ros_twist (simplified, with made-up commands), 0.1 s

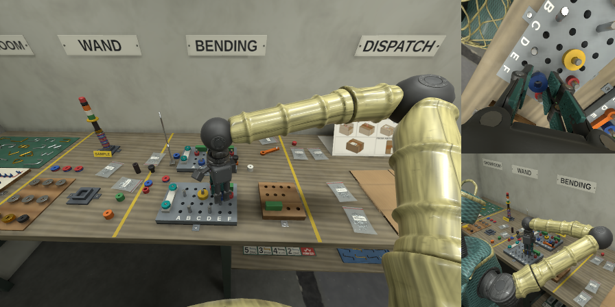R 527 -36 862, 1 1 -100, 98 21 1, 28. Base. Head -9 37. Camera 136 -13 1323, 79 -12 -60, -15 -99 0

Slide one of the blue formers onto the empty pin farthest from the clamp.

twist: {linear: {x: -0.004, y: 0.000, z: -0.019}, angular: {x: -0.04, y: 0.01, z: 0.04}}
gripper: {position: 0.000}
cmd_vel: {linear: {x: 0.000, y: 0.000}, angular: {z: 0.00}}
head: {pan: 0.00, tilt: 0.00}
